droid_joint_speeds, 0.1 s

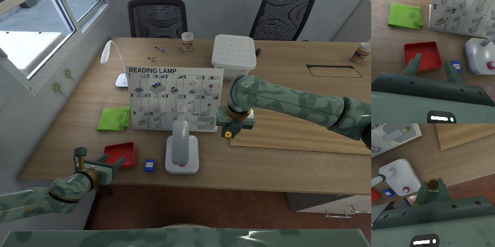R joints 67 37 -81 104 101 -106 -73, 432 -155 185, 1 0 -100, -14 -99 -1, 24. L joints 26 68 -80 123 -10 -55 -72, 371 270 111, 75 -15 -64, -19 -98 1, 59. Torso joints 401. Base. Head 0 54. Camera 119 0 679, 59 0 -81, 0 -100 0

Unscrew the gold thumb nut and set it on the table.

[-0.40, 0.35, -0.06, 0.10, -0.54, 0.49, 1.22, 1.00, 0.00, 0.00, 0.00, 0.01, 0.00, -0.01, 0.00, 0.47, 0.000, 0.000, 0.000, 0.00, 0.00, 0.00]
